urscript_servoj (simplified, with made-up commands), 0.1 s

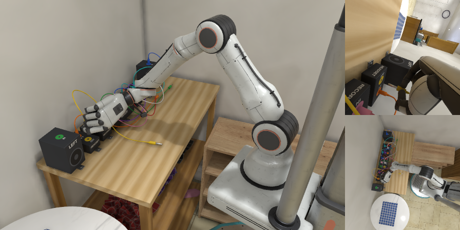R joints -1 36 103 -64 -74 -13, 737 241 957, 81 46 -36, -50 87 0, 0, tips 25 52 154, 26 79 157, 9 64 88, -15 61 80, -31 59 72. Torso joints 503. Base. Camera -112 773 1620, 50 -67 -55, -80 -60 1
servoj([-0.0176, 0.6253, 1.7908, -1.1219, -1.2886, -0.2237])
rq_move(255)
set_thumb([0.025, 0.052, 0.154])
set_index([0.026, 0.079, 0.157])
set_middle([0.009, 0.064, 0.088])
set_ring([-0.015, 0.061, 0.080])
set_little([-0.031, 0.059, 0.072])
set_torso([0.503])
set_base([0.000, 0.000, 0.0000])

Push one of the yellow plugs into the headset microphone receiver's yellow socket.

servoj([-0.0224, 0.6314, 1.7891, -1.1186, -1.2848, -0.2299])
set_thumb([0.028, 0.069, 0.145])
set_index([0.029, 0.064, 0.149])
set_middle([0.009, 0.064, 0.089])
set_ring([-0.015, 0.061, 0.079])
set_base([0.000, 0.000, -0.0002])
